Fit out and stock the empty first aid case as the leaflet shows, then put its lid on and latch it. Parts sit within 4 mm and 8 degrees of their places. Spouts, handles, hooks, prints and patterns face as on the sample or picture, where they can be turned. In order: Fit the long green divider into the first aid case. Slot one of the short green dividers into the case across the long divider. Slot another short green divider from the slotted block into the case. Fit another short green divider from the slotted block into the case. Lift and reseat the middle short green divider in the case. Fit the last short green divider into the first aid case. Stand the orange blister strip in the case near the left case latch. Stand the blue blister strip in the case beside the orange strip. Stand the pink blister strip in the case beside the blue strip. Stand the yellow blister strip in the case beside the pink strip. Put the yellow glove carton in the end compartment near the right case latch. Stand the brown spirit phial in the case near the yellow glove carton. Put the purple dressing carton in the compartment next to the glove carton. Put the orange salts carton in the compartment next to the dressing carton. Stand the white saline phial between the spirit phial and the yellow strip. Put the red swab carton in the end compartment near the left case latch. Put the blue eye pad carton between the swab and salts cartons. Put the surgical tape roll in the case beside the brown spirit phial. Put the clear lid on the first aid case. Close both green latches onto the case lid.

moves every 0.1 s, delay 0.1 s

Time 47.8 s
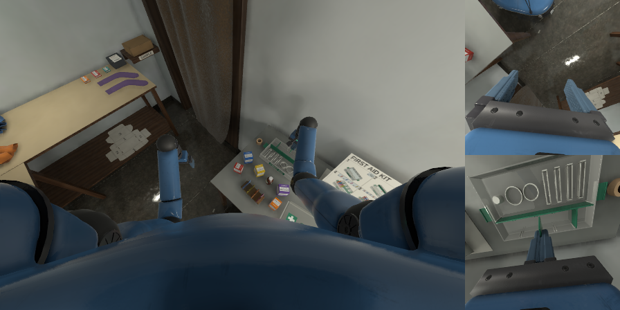C561 R594704374504600503428501570002e568637296 L437688336499600504400499498094e446650258

R493521515
R497518505
R500512501
R501506499
hold
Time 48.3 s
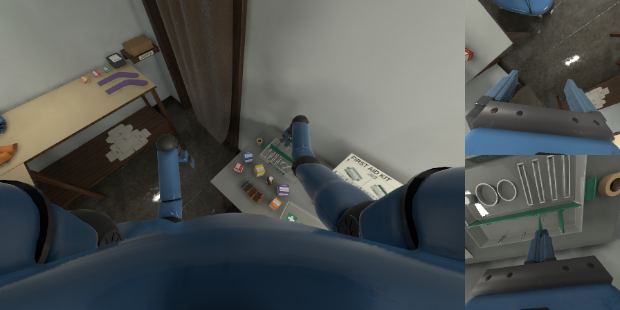C561 R589714383502600503428500570002e569629308 L437688336499600504400499498094e445650258

hold
R500500500
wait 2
R500501500
R500502501499500500500
R500504501
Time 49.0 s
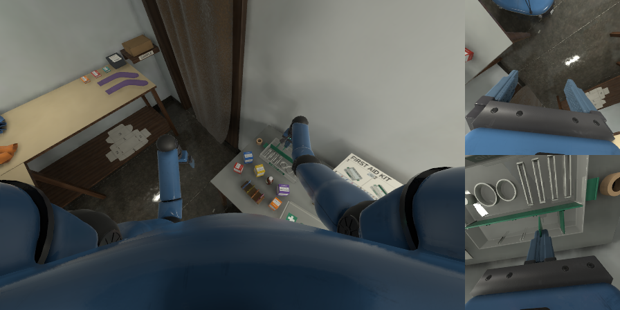C561 R590714382503600503428500570002e569629308 L437688336499600504400499498094e445650258

R500505501
R501505501501500499500
R502503502503500497500
R501504500504500496500
R500504499505500495500
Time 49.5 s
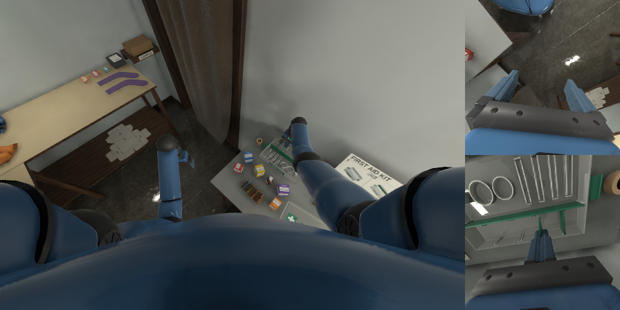C561 R590717383505600504428501570002e569627309 L437688336499600504400499498094e445650258

R499504499506500495500
R499504499505500496500
R499505499503500497500
R499506499503500497500
R500506499
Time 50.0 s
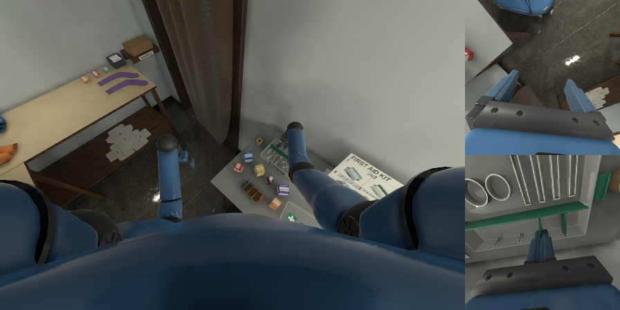C561 R590719383513598512428500570002e566633303 L437688337499600504400499498094e446650258

R500506499501500499500
R500507499
R500507499
R500507500
R500506500
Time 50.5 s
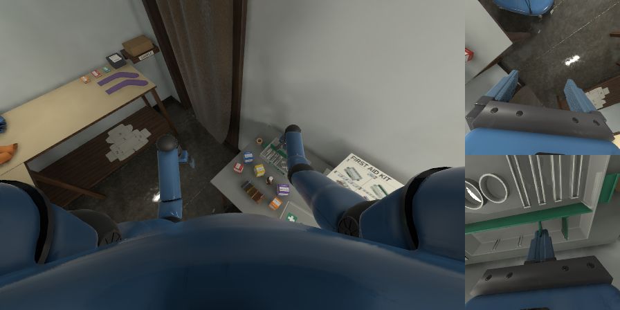C561 R590722383515598515428500570002e566634302 L437688337499600504400499498094e446650258

R500506500
R500506500
R500506500
R500506500
R500506500
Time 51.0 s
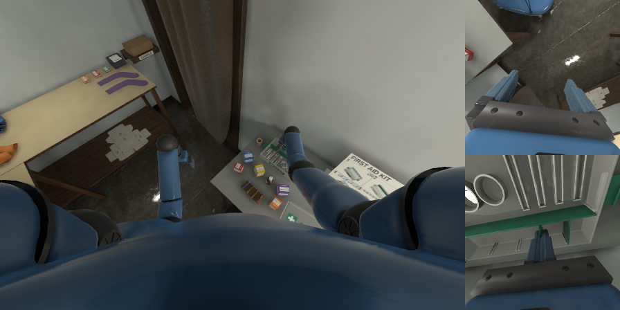C561 R590725383515598515428500570002e566632304 L437688337499600504400499498094e446650258

R500506500
R500506499
R500505499
hold
R500501500
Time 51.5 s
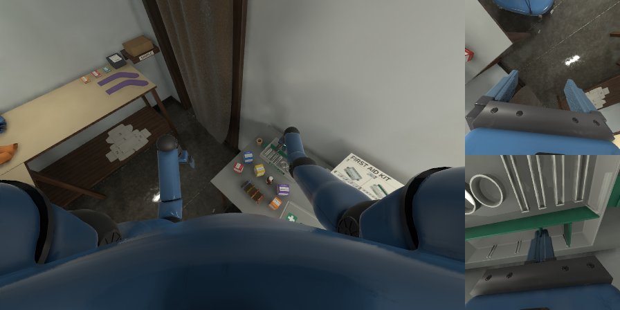C561 R590727384515598515428500570002e567631307 L437687337499600504400499498094e446650258

hold
hold
hold
hold
hold
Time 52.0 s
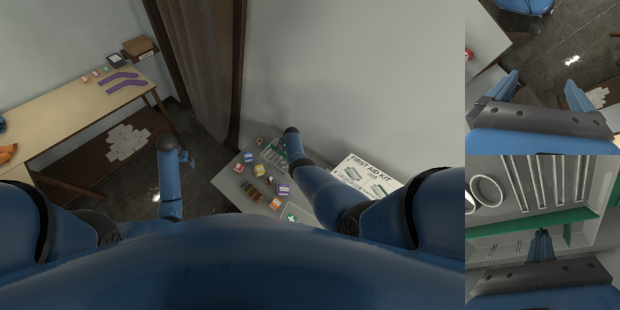C561 R590727383515598515428500570002e566631306 L437687337499600504400499498094e446650258

R500501499500500500511
hold
hold
hold
hold
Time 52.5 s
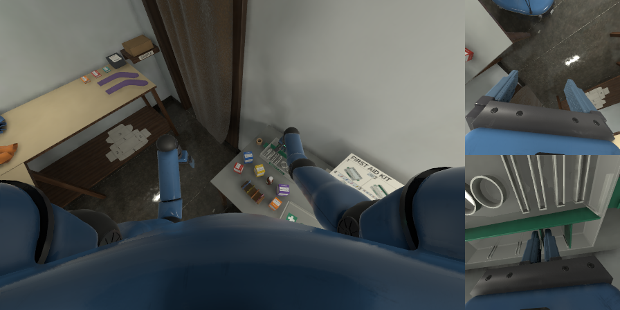C561 R589727382515598514428500570013e566631305 L437688336499600504400499498094e445650258

hold
R500496500
R500490500
R500481499
R501471498
R504468492500500501509
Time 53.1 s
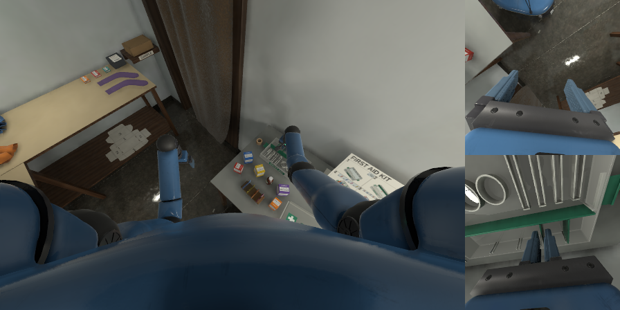C561 R589722382515598515428500570013e565634302 L437688336499600504400499498094e445650258

R509471481499500501500
R515479467498500501500
R521489454497500502500
R526496445497500503500
R527499442497500503500
